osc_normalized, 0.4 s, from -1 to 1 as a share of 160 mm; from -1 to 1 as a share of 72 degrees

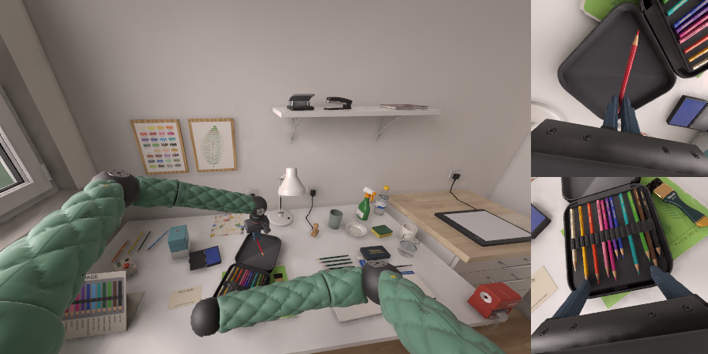R 542 195 53, 55 -9 -83, -17 -99 0, 104. L 858 160 110, 10 6 -99, -48 88 0, 7. Base. Camera 157 16 793, 89 13 -43, 14 -99 0

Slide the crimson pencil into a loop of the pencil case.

[-0.001, 0.002, 0.000, 0.000, 0.000, 0.000, -0.89, -0.426, 0.120, -0.088, -0.002, -0.009, -0.399, 1.00, 0.000, 0.000, 0.000]
